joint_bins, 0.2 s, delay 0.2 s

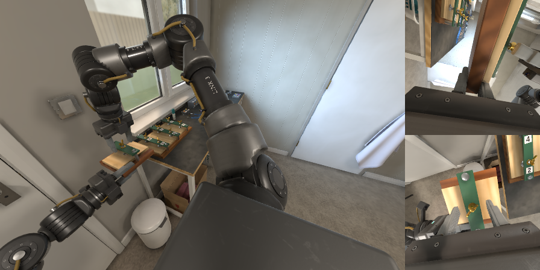R joints -45 145 49 103 -67 25 -25, 545 -322 247, 13 -2 -99, -5 -100 1, 58. L joints 48 -8 -52 78 -40 4 -46, 479 -283 180, -6 -100 -1, 6 -1 100, 20. Torso joints 720. Camera 88 -81 582, 34 -74 -58, -91 -42 0

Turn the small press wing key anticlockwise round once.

121 127 141 124 115 126 123 134 127 129 128 129 128 128 128 0 129
